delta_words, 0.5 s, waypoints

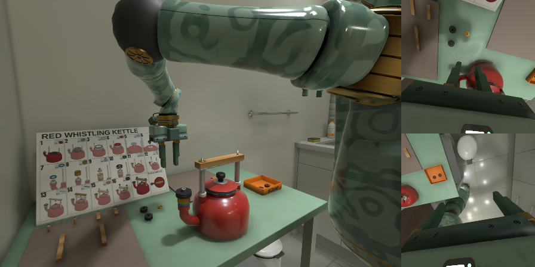R 499 -66 825, -2 100 2, 84 0 54, 110. L -100 169 564, 1 100 -1, 83 0 56, 32. Base. Camera 345, 0 13 99, 100 0 0

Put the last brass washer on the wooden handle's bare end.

R right 0 tipaway 0 L left 45 down 128 away 36 tipaway 1 cw 1
